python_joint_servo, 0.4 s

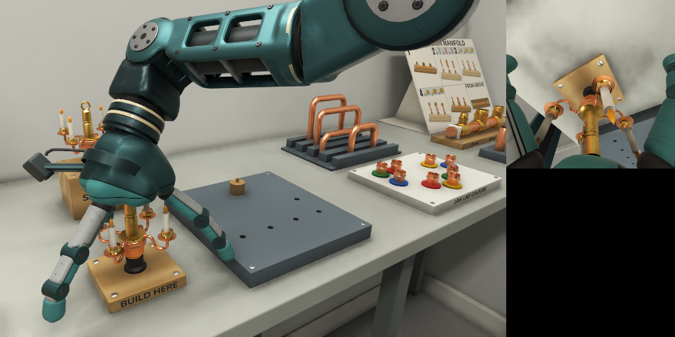R joints -11 32 50 40 -87 80, 517 153 12, 1 0 -100, 28 -96 0, 148, tips 0 -108 135, 94 54 138, -94 55 138. Torso joints 824. Camera 164 362 286, 60 -72 -36, -76 -65 4
arm.servo_j([-0.184, 0.550, 0.881, 0.696, -1.521, 1.398])
arm.gripper.move(0.148)
arm.move_thumb(0.000, -0.108, 0.135)
arm.move_index(0.094, 0.054, 0.138)
arm.move_middle(-0.094, 0.055, 0.138)
torso.move(0.824)

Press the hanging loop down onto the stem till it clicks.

arm.servo_j([-0.185, 0.515, 1.154, 0.702, -1.706, 1.555])
arm.move_thumb(0.000, -0.108, 0.136)
arm.move_middle(-0.095, 0.054, 0.138)
